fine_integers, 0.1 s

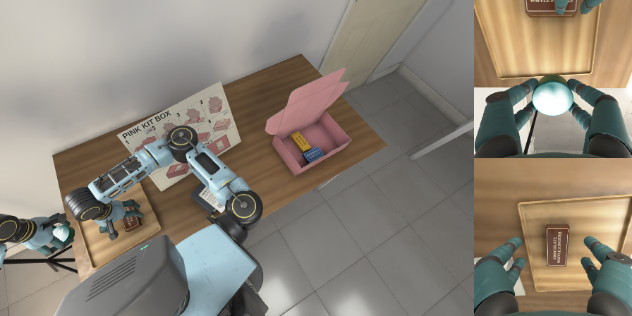R 385 42 109, -1 0 -100, 30 95 -1, 91, tips 19 -54 131, 19 54 131, -19 54 131, -19 -53 131. L 465 202 150, 1 -1 -100, -95 31 -1, 41, tips 19 28 130, 19 -29 131, -19 -28 131, -19 27 131. Base. Camera 17 -136 898, 28 -31 -91, -73 -69 1
38497,4220,10882,-4702,-30943,70,9139,1855,-5390,13062,1857,5369,13079,-1857,5370,13100,-1857,-5343,13082,46538,20176,14999,-18388,25408,-225,4077,1875,2810,13046,1857,-2887,13067,-1857,-2833,13069,-1857,2717,13081,0,0,0

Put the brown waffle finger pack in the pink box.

41552,4286,8649,-4772,-31047,22,9106,1855,-5395,13057,1857,5395,13072,-1857,5439,13093,-1857,-5419,13075,44570,23984,15911,-21864,22565,-29,2580,1853,1980,12884,1857,-1529,12776,-1857,-1490,12777,-1857,1493,12805,-10,-17,-2
